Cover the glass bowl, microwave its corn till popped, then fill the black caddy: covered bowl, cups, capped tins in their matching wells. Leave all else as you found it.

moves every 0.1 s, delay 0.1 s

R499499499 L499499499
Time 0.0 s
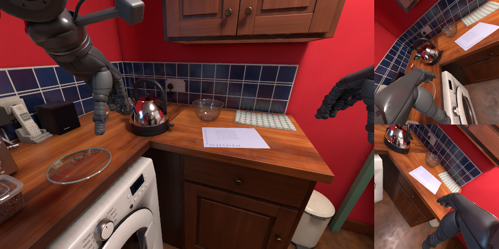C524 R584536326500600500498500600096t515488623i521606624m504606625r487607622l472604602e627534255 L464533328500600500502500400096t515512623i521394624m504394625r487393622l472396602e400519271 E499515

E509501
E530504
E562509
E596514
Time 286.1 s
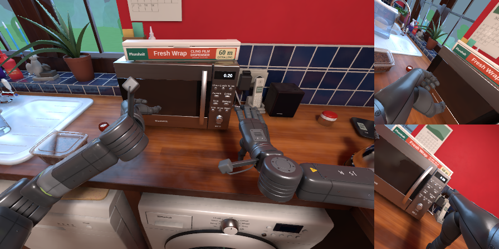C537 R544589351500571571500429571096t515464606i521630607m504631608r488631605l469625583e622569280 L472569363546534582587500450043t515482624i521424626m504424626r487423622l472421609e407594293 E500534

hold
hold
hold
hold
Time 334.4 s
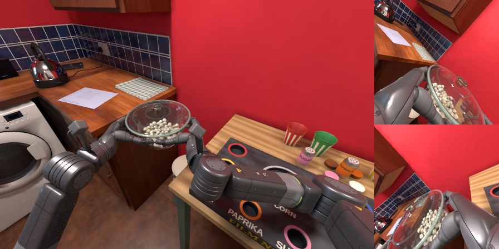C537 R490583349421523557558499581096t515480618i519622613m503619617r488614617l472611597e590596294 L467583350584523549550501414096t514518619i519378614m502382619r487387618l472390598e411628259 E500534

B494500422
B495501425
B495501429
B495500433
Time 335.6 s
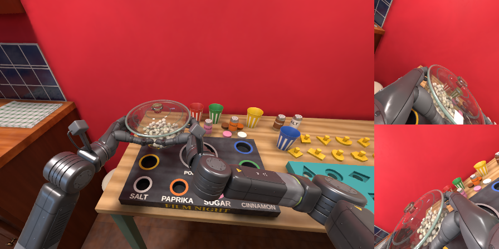C537 R490583350421523557558499581096t515480618i519623614m503619618r488614617l472611597e588596297 L467583350584523549550501414096t514518619i519378614m503382619r487387618l472390598e410628257 E500534

B499500479
B499500485
B499500491
hold
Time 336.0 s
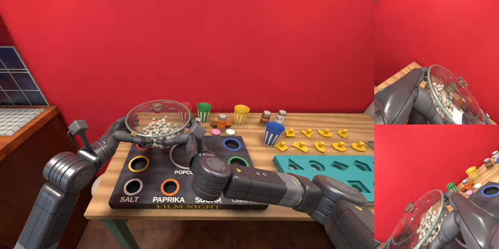C537 R490583349421523557558499581096t515480618i519623614m503619618r488614617l472611597e587596297 L467583350584523549550501414096t514518619i519378614m503382619r487387618l472390598e410628257 E500534

hold
hold
hold
R509503500500500500500e507508492 L509503499500500500500
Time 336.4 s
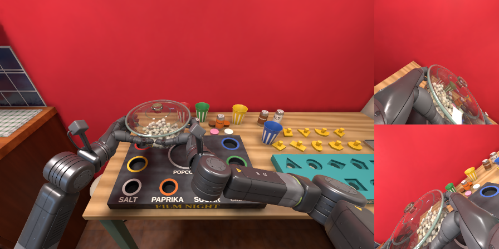C537 R490583349421523557558499581096t515480618i519623614m503619618r488614617l472611597e587596297 L467583350584523549550501414096t514518619i519378614m503382619r487387618l472390598e410628257 E500534

R518508500500499500500e516514484 L518507499500499500500
R529512500501498500500 L530512500
R535513501i503495502 L536513500501498500500t501497501m501502500
R536515501501498500500 L538515500501498500500
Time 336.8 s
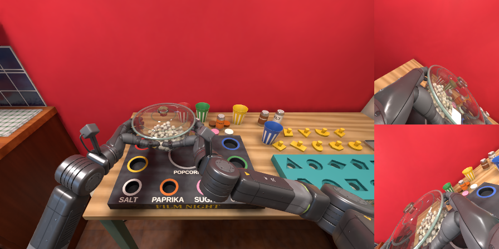C537 R499588350420524556557500582096t515480618i519622614m503618618r488614617l472611597e598600289 L475588351583524550551500414096t514518619i519378614m503382619r487387618l472390598e420632256 E500534

R533516501501497500500i503496502 L535515500502498500500t502496502
R525515500 L527515499
R516513499e515508480 L519513499501499500500
R508511499i503495503e507510485 L510512499e508504494
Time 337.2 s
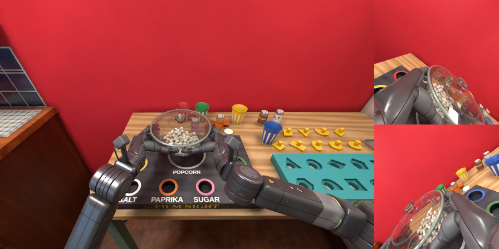C537 R510596351419524554555500583096t514480618i519622614m503619618r488614617l472611597e607601280 L487595351582523552554501416096t513519619i519379614m503383619r487387618l472390598e430636253 E500534

R505512499501499500500e504508488 L507512499e499501495
R502511499 L504511499e495501494
R500511498 L503511498e498501492
R499511497 L501511498e500502491
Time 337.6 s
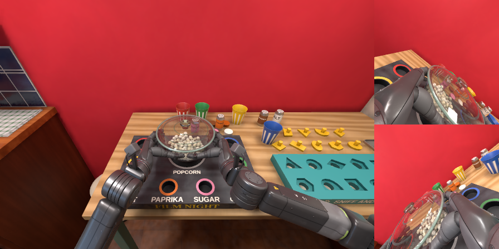C537 R513603352419524553555500584096t515480618i519622614m503619618r488614617l472611597e609604276 L489603352582524552554500416096t513518619i519379614m503383618r487387618l472390598e430637250 E500534

R498508497e497510493 L501509498e500502493
R498505498i502495503e497509494 L500505499
hold
Ri500495503 L500501501
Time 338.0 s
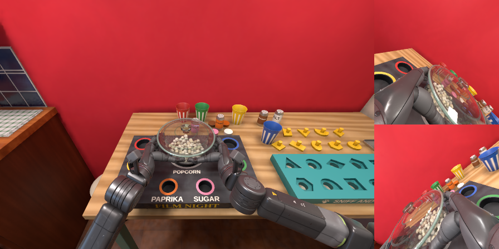C537 R513606352419523554555499583096t516480618i521622614m504618618r488614617l472611597e608607274 L489605352582523553554501416096t515519619i521379615m504383619r487387618l472390598e429638249 E500534

hold
Rt499502501i499496502 Lt499496502i500503502r500501501
Rt500501500i500499500m500499500 Lt500499500i500501500m500501500r500501500
Rt500499500i500500499m500501500 Lt500501500i500499500m500499500r500499500
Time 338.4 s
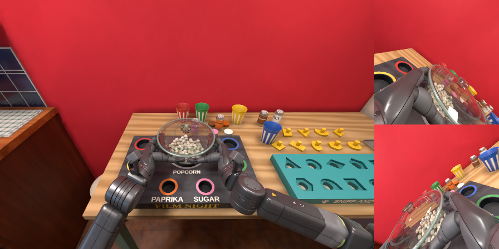C537 R513606352419523554555499583096t515480618i521622614m504618618r488614617l472611597e608607274 L489605352582523553554501416096t515519619i521379615m504383619r487387618l472390598e429638249 E500534

Rt501498499i500501499m500502499r500502499l500501499 Lt501502499i500499499m500498499r500498498l500499499
Rt500498499i500502499m500502498r500503498l500502498 Lt502502499i500498498m500497498r500497498l500498498
Rt499498499 Lt500502499i500498498r500497498l500497498
Rt497499499m500501499 Lt501502499
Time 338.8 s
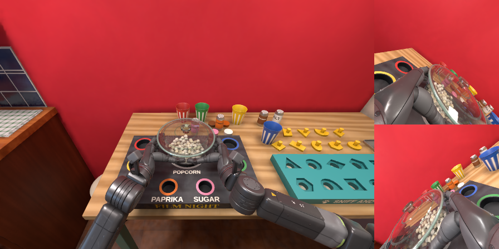C537 R513606352419523553555499584096t516478617i521625612m504620617r488617616l472610598e608607274 L490605352582523553554501416096t516521618i521377613m504381617r487385617l472390599e429638248 E500534

Rt498499499l499503497 Lt496501499i500500501
Rt500500499 L499499499500499500500t498502498i500503502r500497498l500497497
R502501498500503500500t502500500 L496501498499497500500t497503498m500499500r500495497l500495496e503502497
R505502495499506500500 L493502496499494500500t500503498e503502494
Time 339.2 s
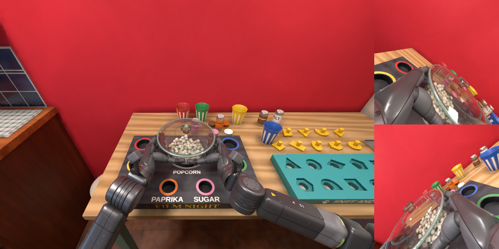C537 R513606352419523554555499584096t514477616i521625612m504621616r488617615l472610598e608608274 L489605352581523553555501416096t514523616i521377614m504380617r487382615l472388597e430638248 E500534

R510502493498506500500t501498499i500498501r500503498l500504497 L490502494499494500500t501503499i500501501
R515500492499504500500t500497498i500496502l500507494 L486500493499496500500t502502499i500501501r500499499l499497497
R523498489i500496502r500503498l500505495e516499480 L478499490499498500500
R531494486l499505496e524493473 L470495487
